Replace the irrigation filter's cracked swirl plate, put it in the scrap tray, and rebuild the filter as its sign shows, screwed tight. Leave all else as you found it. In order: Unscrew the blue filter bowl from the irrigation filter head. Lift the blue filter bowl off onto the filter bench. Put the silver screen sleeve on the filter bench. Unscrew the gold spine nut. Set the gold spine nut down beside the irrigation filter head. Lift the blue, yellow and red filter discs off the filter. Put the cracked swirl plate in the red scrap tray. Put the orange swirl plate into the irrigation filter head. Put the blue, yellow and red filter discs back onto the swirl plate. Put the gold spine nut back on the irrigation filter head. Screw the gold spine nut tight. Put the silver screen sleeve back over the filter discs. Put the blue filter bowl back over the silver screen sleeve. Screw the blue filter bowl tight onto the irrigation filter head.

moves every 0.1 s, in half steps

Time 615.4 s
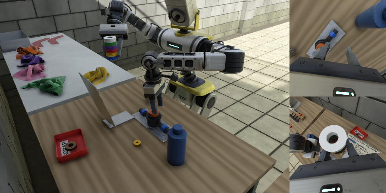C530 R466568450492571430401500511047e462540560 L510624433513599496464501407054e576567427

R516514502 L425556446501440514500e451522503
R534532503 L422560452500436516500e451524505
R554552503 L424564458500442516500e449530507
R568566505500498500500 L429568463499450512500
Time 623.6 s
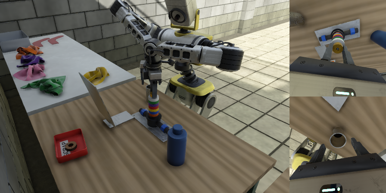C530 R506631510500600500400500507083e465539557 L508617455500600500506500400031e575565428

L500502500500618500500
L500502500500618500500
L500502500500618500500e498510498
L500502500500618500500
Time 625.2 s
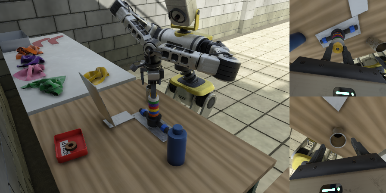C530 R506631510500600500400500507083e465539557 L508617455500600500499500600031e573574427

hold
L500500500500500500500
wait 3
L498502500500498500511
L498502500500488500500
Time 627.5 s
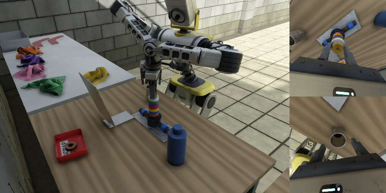C530 R506631510500600500400500507083e465539557 L508617455500600500490500401042e574567428

L500500500502392500500
L500500500500392500500
L502500500500390500500e500488504
L502500500500390500500
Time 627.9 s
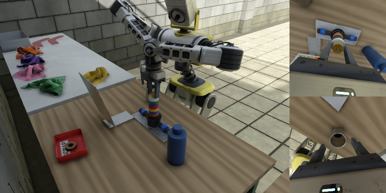C530 R506631510500600500400500507083e465539557 L508617455500600500566500425042e574564428

L500498500500392500500
L500500500500392500500e502486504
L500500500500390500500
L500500500500398500500
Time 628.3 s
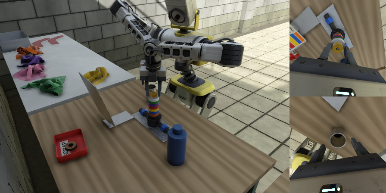C530 R506631510500600500400500507083e465539557 L508617455500600500600500498042e575562429

L500500500500430500500
L500500500500466500460
L500500500500490500460
L500500500500508500469
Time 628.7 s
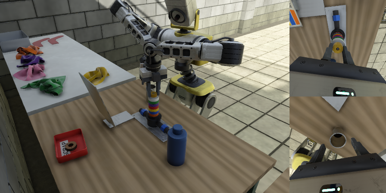C530 R506631510500600500400500507083e465539557 L508617455500600500595500531030e575561429

L500500500500548500500e500500500
L500500500500590500500
L500500500500608500500
L500500500500610500500e500510496
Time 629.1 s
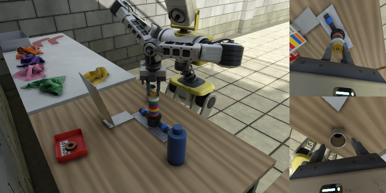C530 R506631510500600500400500507083e465539557 L508617455500600500597500476030e575563429

L500500500500612500500
L500500500500612500500
L500500500500612500500e498510498
L500500500500612500500
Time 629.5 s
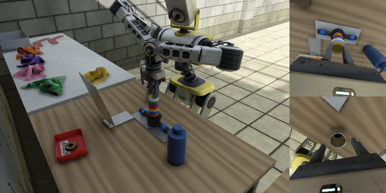C530 R506631510500600500400500507083e465539557 L508617455500600500546500411030e574565428

L500500500500610500500
L500500500500610500500
L500500500500612500500e500508498
L500500500500612500500
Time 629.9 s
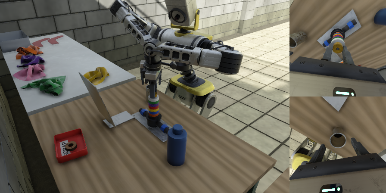C530 R506631510500600500400500507083e465539557 L508617455500600500465500406030e574568428

L500500500500612500500
L500500500500612500500e500508498
L500500500500612500500
L500500500500610500500
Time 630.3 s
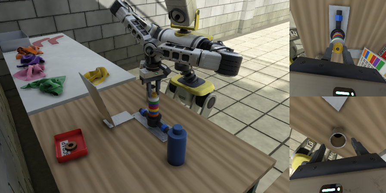C530 R506631510500600500400500507083e465539557 L508617455500600500407500464030e574570427

L500500500500610500500e500508498
L500500500500612500500
L500500500500612500500
L500500500500612500500e498504500
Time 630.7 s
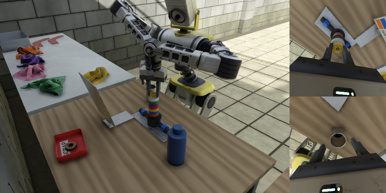C530 R506631510500600500400500507083e465539557 L508617455500600500411500545030e573572427

L500500500500612500500
L500500500500612500500
L500500500500612500500
L500500500500604500500e498504500
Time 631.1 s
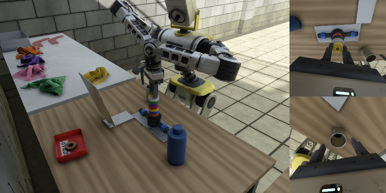C530 R506631510500600500400500507083e465539557 L508617455500600500475500597030e573574427

L500500500500564500500
L500500500500522500500
hold
hold
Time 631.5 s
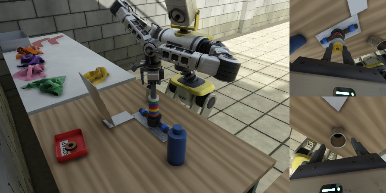C530 R506631510500600500400500507083e465539557 L508617455500600500503500600030e573574427

L500500500500498500511
L500500500500490500500
L500500500500452500500
L500500500500412500500
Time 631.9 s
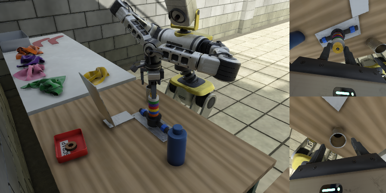C530 R506631510500600500400500507083e465539557 L508617455500600500487500599041e573574427

L500500500500394500500e500490502
L500500500500390500500
L500500500500390500500
L500500500500390500500e502488502
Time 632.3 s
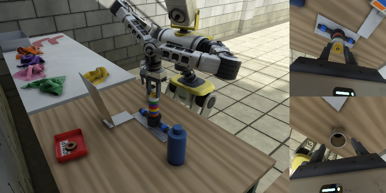C530 R506631510500600500400500507083e465539557 L508617455500600500419500559041e573573427

L500500500500390500500
L500500500500390500500
L500500500500390500500
L500500500500392500500e502486502
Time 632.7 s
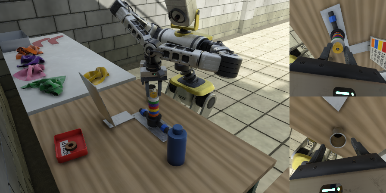C530 R506631510500600500400500507083e465539557 L508617455500600500402500480041e574571427

L500500500500392500500
L500500500500390500500
L500500500500390500500
L500500500500390500500e500486504
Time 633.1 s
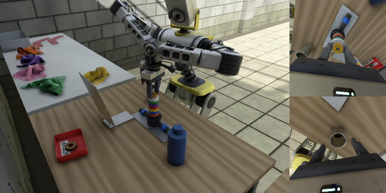C530 R506631510500600500400500507083e465539557 L508617455500600500449500414041e574569427

L500500500500390500500
L500500500502390500500
L500500500502390500500e502490502
L500500500500390500500
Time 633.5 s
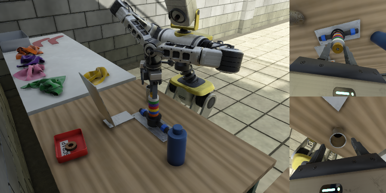C530 R506631510500600500400500507083e465539557 L508618455500600500529500404041e575566428

L500498500500390500500e502484504
L500500500500390500500
L500500500500390500500
L500500500502390500500e502488504
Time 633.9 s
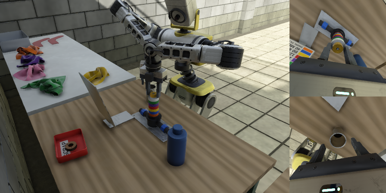C530 R506631510500600500400500507083e465539557 L508617455500600500590500457041e575563429

L500500500500390500500
L500500500500398500500
L500500500500430500500
L500500500500466500460
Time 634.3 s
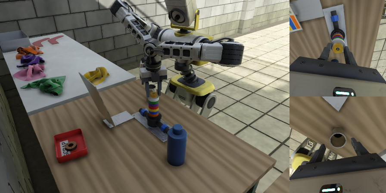C530 R506631510500600500400500507083e465539557 L508617455500600500597500526041e575561429

hold
L500500500500508500500
L500500500500548500500e500500500
L500500500500590500500
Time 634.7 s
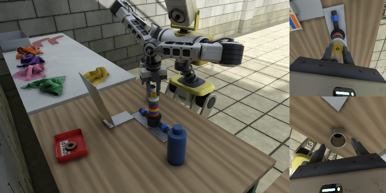C530 R506631510500600500400500507083e465539557 L508617455500600500599500516031e575561429

L500500500500608500500
L500500500500610500500e496510498
L500500500500612500500
L500500500500612500500
